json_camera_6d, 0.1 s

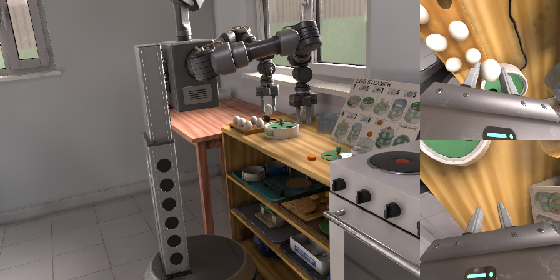R 417 -86 1810, 9 96 27, 97 -15 19, 32. L 300 -157 2081, 9 96 28, 96 -1 -28, 42. Base. Camera 557, -9 -96 -27
{"right": {"position": [0.417, -0.086, 1.810], "rotation": [-0.225, -0.246, 0.943, 0.970, -0.148, 0.193], "gripper": 0.032}, "left": {"position": [0.300, -0.157, 2.081], "rotation": [0.268, -0.291, 0.918, 0.959, -0.011, -0.283], "gripper": 0.042}, "base": [0.000, 0.000, 0.000]}

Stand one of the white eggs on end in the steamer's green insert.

{"right": {"position": [0.440, -0.066, 1.766], "rotation": [-0.174, -0.254, 0.951, 0.980, -0.135, 0.143], "gripper": 0.032}, "left": {"position": [0.331, -0.144, 2.040], "rotation": [0.200, -0.287, 0.937, 0.975, -0.039, -0.221], "gripper": 0.040}, "base": [0.000, 0.000, 0.000]}
